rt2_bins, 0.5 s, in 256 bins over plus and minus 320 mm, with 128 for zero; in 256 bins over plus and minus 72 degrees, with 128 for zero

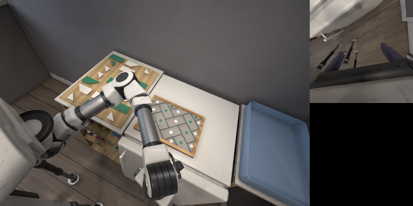R 381 -392 966, 0 0 -100, 0 -100 0, 110. Base. Camera 302 -382 1537, 52 31 -80, 65 -75 13

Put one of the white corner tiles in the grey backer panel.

0 133 135 127 128 128 132 93 128 128 128
